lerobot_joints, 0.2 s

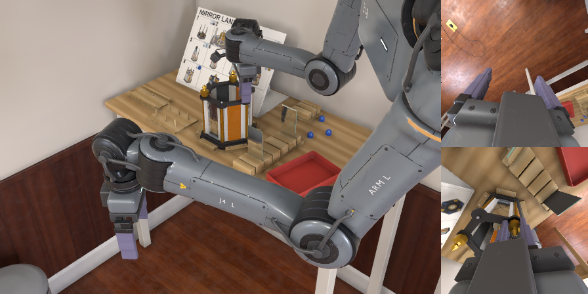R joints 4 11 39 83 63 -96 65, 290 -587 175, 0 0 -100, -21 98 0, 25. L joints 17 -6 -22 85 2 -103 20, 496 63 247, 0 0 -100, 0 -100 0, 94. Torso joints 656. Base. Camera 282 712 917, 6 -81 -58, -100 -5 -3
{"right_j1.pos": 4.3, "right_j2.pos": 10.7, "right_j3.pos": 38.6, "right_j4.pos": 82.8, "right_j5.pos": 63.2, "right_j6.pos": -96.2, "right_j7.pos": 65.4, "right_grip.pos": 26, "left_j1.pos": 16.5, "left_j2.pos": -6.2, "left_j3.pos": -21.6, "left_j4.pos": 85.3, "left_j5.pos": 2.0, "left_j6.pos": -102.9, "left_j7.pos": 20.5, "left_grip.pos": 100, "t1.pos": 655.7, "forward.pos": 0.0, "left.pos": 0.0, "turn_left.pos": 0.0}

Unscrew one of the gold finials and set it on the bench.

{"right_j1.pos": 3.6, "right_j2.pos": 9.3, "right_j3.pos": 40.5, "right_j4.pos": 84.7, "right_j5.pos": 54.5, "right_j6.pos": -95.7, "right_j7.pos": 53.8, "right_grip.pos": 0, "left_j1.pos": 16.5, "left_j2.pos": -6.2, "left_j3.pos": -21.6, "left_j4.pos": 85.3, "left_j5.pos": 2.0, "left_j6.pos": -102.9, "left_j7.pos": 20.5, "left_grip.pos": 100, "t1.pos": 655.7, "forward.pos": -0.1, "left.pos": 0.0, "turn_left.pos": 0.0}
